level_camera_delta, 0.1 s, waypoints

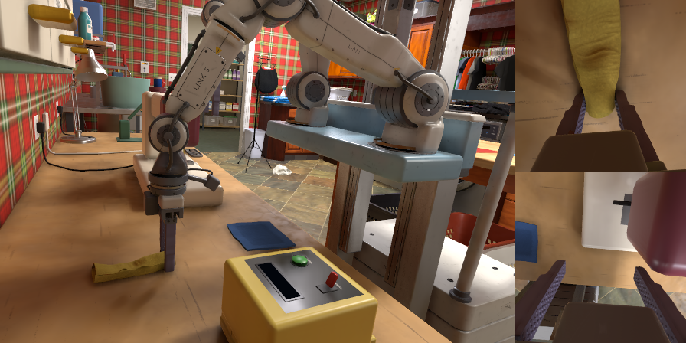R -127 68 942, 0 100 0, -42 0 91, 80. L -146 331 573, 0 100 0, -43 0 90, 33. Camera 344, 2 24 97, 100 -8 0

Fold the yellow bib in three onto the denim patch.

R500500500 L500499501500498500481
